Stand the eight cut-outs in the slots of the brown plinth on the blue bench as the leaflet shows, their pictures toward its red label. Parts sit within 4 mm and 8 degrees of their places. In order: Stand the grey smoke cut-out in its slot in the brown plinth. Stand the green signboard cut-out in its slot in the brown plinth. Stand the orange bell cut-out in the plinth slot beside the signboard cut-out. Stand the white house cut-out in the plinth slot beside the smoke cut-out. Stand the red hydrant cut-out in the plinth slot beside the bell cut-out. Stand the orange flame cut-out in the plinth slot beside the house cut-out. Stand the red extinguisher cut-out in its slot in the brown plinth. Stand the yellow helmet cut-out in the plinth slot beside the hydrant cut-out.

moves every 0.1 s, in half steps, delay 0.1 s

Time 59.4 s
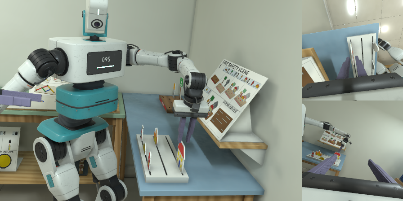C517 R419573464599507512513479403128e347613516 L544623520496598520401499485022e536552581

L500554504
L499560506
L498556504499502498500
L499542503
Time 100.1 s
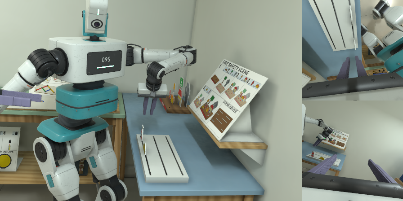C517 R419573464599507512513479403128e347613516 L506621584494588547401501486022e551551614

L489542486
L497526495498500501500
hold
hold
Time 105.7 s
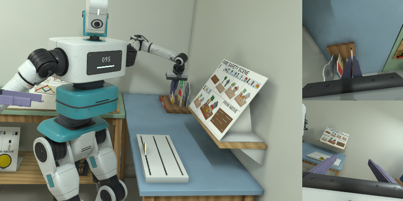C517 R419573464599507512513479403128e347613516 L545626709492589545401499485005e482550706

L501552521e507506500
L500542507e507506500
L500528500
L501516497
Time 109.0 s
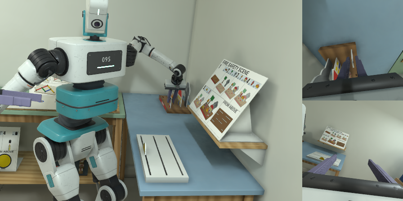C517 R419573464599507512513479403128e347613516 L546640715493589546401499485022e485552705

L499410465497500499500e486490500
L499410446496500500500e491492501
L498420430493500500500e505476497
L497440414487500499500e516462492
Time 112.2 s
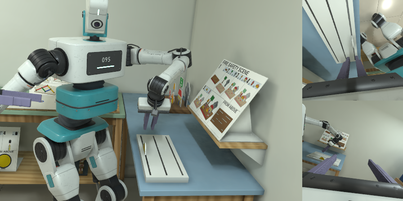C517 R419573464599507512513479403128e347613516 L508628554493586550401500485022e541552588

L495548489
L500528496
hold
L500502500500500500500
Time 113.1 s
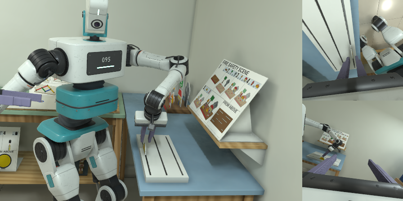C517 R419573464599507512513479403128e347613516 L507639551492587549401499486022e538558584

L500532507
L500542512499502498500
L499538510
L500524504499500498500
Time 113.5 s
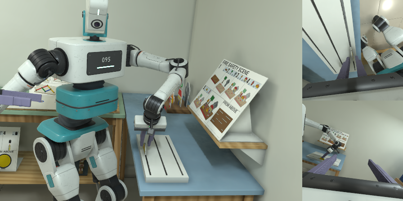C517 R419573464599507512513479403128e347613516 L507645552493587549401500486022e538562584

L501512502
hold
hold
L500498500500500500478
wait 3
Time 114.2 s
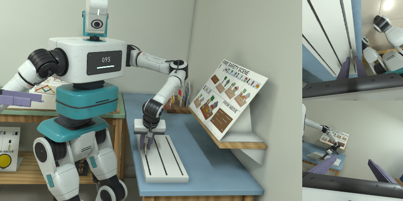C517 R419573464599507512513479403128e347613516 L507649553494587549401501486022e538563584

hold
hold
hold
hold
L500490500
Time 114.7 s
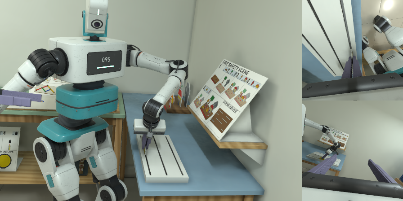C517 R419573464599507512513479403128e347613516 L507649553494587549401501486004e538563584

L500476500
L502456503
L506440513
L519436538497500499500
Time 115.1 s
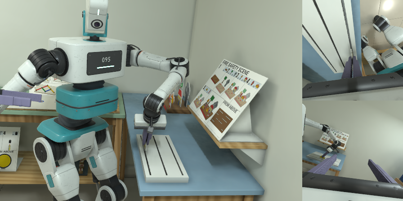C517 R419573464599507512513479403128e347613516 L507641553494587549401501486004e539560585

L532442562497500499500
L542456577493500500500
L548472583490500499500
L550484589487500499500e530474621
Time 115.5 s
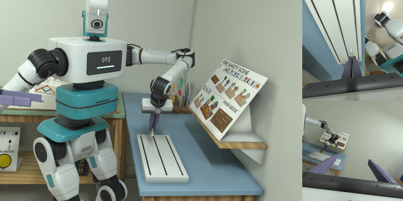C517 R419573464599507512513479403128e347613516 L515630567495590543401501486004e547551601

L550492589485500498500
L550496589482500497500
L550498589483500496500
L550500589483500496500
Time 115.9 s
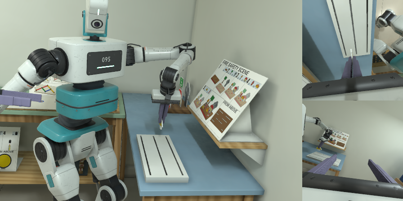C517 R419573464599507512513479403128e347613516 L526628587496595531401500486004e552548632

L550500589483500496500
L546500591485500498500
L543500594487500499500
L540498596489498498500
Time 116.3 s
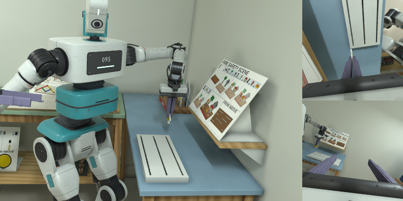C517 R419573464599507512513479403128e347613516 L536628607498598518401500486004e543552666

L536496598492498498500
L530494599494500499500
L522494602497500499500e403540571
L509490603e401542561
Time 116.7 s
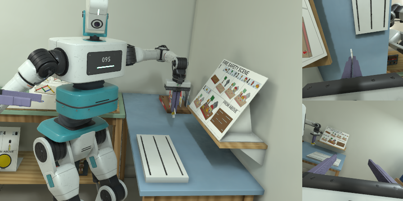C517 R419573464599507512513479403128e347613516 L543627629499599510401500486004e522561691

L498490605
L494492606504500500500e406512538
L495492608507500500500e412482532
L493492609508500502500e420466523
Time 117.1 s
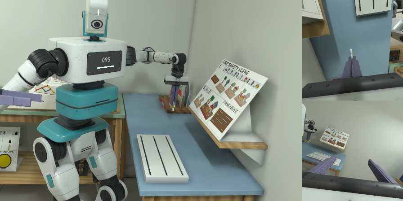C517 R419573464599507512513479403128e347613516 L543626652499599511401501486004e499568702

Re501500502 L493494609508500502500e428454517
L496494609510500501500
L496492609513500501500
L496494609513500501500
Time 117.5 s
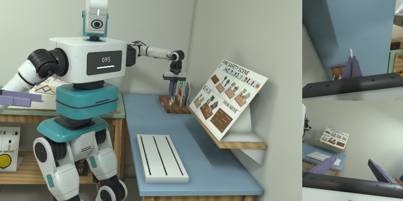C517 R419573464599507512513479403128e347613516 L542624676498599517401500486004e482560706

L493496609513500501500e458490501
L493496609513498501500e464492499
L496496609515498502500e476490499
L496496609515500502500e480490498
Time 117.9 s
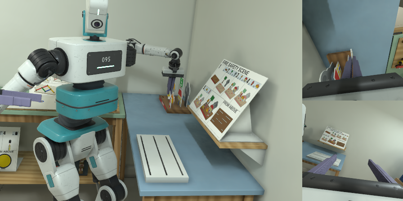C517 R419573464599507512513479403128e347613516 L540623701496597525401500485004e472557706

L495496608515500502500e483492499
L493496609515500502500
L496498609515500502500
L496502609514500500500e497494499
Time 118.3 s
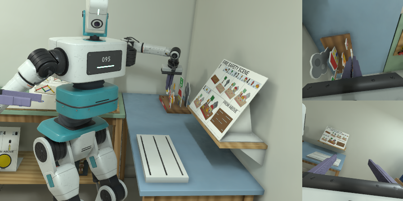C517 R419573464599507512513479403128e347613516 L539622725494593536401499485004e468555706

L496504609514500500500
L497508606513502501500
L498512605513502501500e513506501
L497518604510500501500e515518502
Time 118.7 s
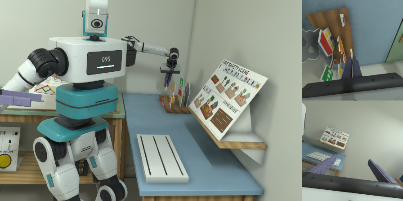C517 R419573464599507512513479403128e347613516 L538623749493589544401499485004e469554706

L496528598507500500500
L499540584506500498500
L501546565506500498500
L502550541
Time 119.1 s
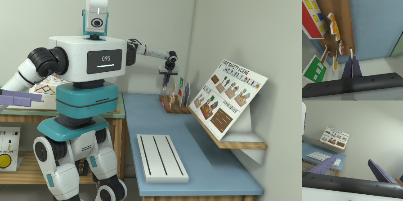C517 R419573464599507512513479403128e348612517 L536630770492587549401499485004e474557706

L503552519e513526499
L503544505e506524498
L503530498
L503514498
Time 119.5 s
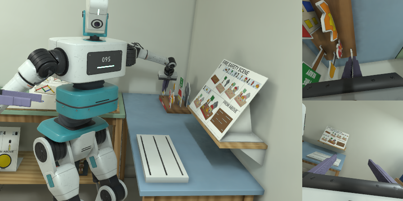C517 R419573464599507512513479403128e347613516 L536640774492586550401500485004e477562706

L502504499
hold
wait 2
L502502499
L501506497
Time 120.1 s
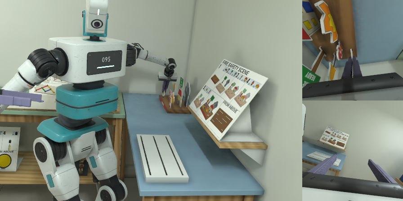C517 R419573464599507512513479403128e347613516 L537641774492586550401500485004e478563706

L501510497
L500512500
L500512500
L500510500
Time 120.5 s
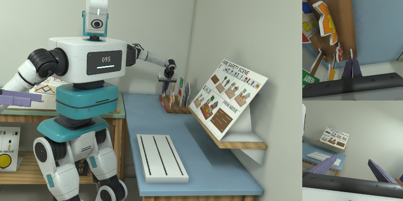C517 R419573464599507512513479403128e347613516 L537644774492587550401500485004e478563706

L500510500
L500512500
L500512500
L500510500
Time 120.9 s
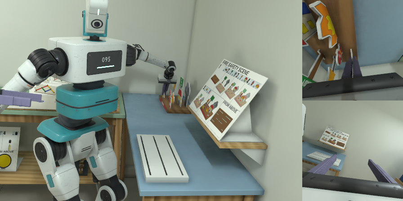C517 R419573464599507512513479403128e347613516 L537646773492586550401500485004e479564706

L500510500
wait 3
L500502500500500500518
hold
hold
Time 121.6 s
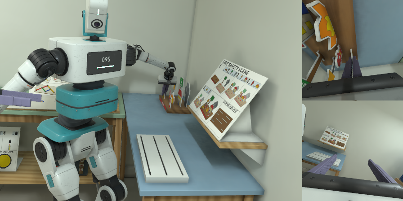C517 R419573464599507512513479403128e347613516 L537647773492587550401500485004e479565706

hold
hold
L500500500
L500498500
L500490500
